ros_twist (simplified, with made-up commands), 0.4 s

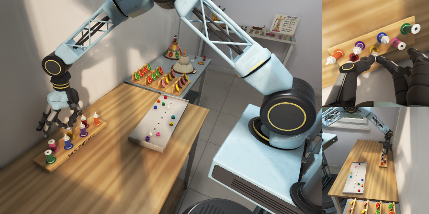R 795 285 104, 2 7 -100, 25 96 8, 0, tips 0 -13 176, 30 95 175, 0 11 178, -30 103 173. Camera 94 637 713, 44 -69 -58, -81 -58 6

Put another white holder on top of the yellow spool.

twist: {linear: {x: 0.000, y: 0.000, z: -0.009}, angular: {x: 0.00, y: 0.00, z: 0.00}}
gripper: {position: 0.000}
thumb: {thumb_x: 0.000, thumb_y: 0.000, thumb_z: 0.000}
index: {index_x: 0.000, index_y: 0.000, index_z: 0.000}
middle: {middle_x: 0.000, middle_y: 0.000, middle_z: 0.000}
ring: {ring_x: 0.000, ring_y: 0.000, ring_z: 0.000}
